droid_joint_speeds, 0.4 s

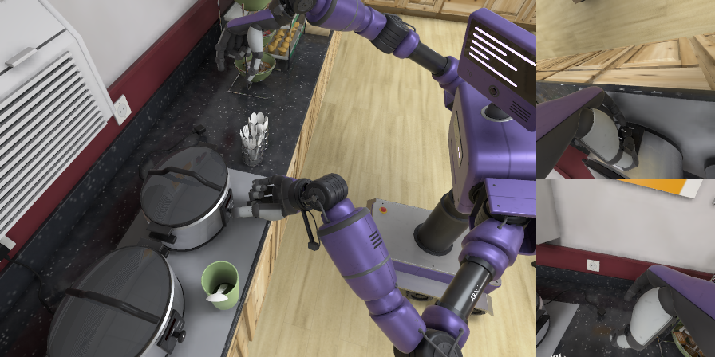R joints 132 -6 -79 34 75 -74 64, 1061 95 277, 18 38 -91, 96 -25 9, 60, tips 26 23 218, 26 141 219, 11 76 130, -17 71 115, -37 69 104. L joints 93 67 -51 110 73 -75 -100, 906 552 69, 92 27 -27, 3 65 76, 20, tips 29 -49 196, 29 -115 198, 11 -76 130, -17 -70 116, -37 -68 104. Torso joints 172. Camera 660 1050 925, 17 -60 -78, -96 -28 1

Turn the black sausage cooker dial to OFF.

[0.00, 0.00, 0.00, 0.00, 0.00, 0.00, 0.00, 0.64, 0.000, 0.000, 0.000, 0.000, 0.000, 0.000, 0.000, 0.000, 0.000, 0.000, 0.000, 0.000, 0.000, 0.000, 0.000, 0.00, -0.07, -0.01, -0.10, -0.03, 0.01, -0.05, 0.88, 0.000, 0.000, 0.000, 0.000, 0.000, 0.000, 0.000, 0.000, 0.000, 0.000, 0.000, 0.000, 0.000, 0.000, 0.000, 0.000]
